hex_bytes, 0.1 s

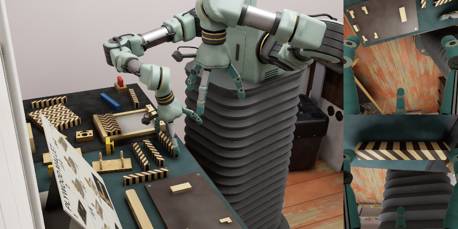R 25 769 1286, 28 95 14, 4 -16 99, 142, tips 0 -87 144, 78 45 142, -78 45 142. L 104 490 1013, 0 100 0, -61 0 80, 142, tips 0 82 147, 71 -41 147, -71 -41 147. Base. Camera 812, 0 47 88, 100 0 0

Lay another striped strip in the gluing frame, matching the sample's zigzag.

80080080080080080000080082880485382C7C88307E480C800800800800800800000800800800800800800800800800800800800
